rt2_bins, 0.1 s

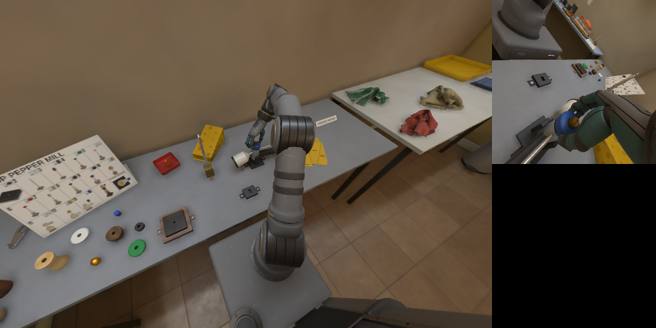R 452 -140 124, 0 -1 -100, -22 98 -1, 34, tips 12 16 104, 21 62 105, 5 62 105. Base. Head -26 52. Camera 8 125 638, 56 -27 -79, -44 -90 0

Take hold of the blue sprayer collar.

0 128 128 128 128 128 88 193 128 128 128 128 128 128 128 128 128 128 128 128 128 128
